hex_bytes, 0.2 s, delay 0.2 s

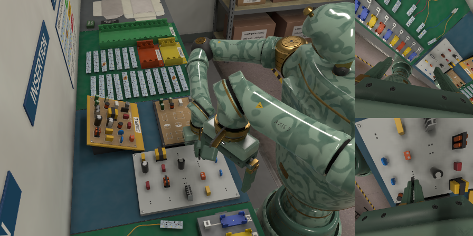R 70 875 768, 0 100 -1, -98 0 -18, 5. L 102 572 453, 0 100 0, -66 0 75, 110. Base. Camera 931, -1 68 74, 100 1 0

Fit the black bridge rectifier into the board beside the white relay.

5D28107DC811819ACFFFF800800800800800800000800800800
